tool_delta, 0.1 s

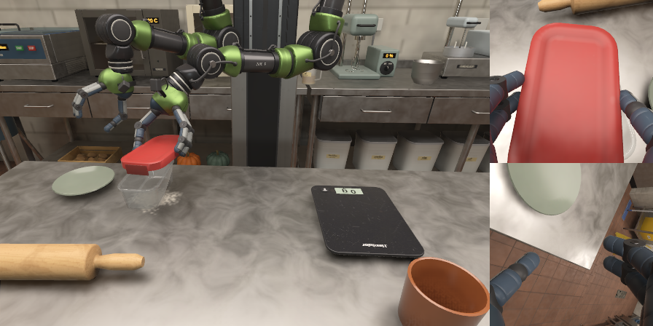R -399 253 733, -52 74 -42, -58 -67 -46, 65, tips 0 -42 146, 12 40 146, -12 40 146. L -193 269 591, -14 71 -69, -96 8 27, 92, tips 0 55 146, 12 -54 147, -12 -54 147. Camera 387, 0 46 89, 100 0 0

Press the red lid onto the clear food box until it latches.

R500500500500500500501t500500500i500500500m500500500 L503527503515501486485t500481500i500516500m500516500
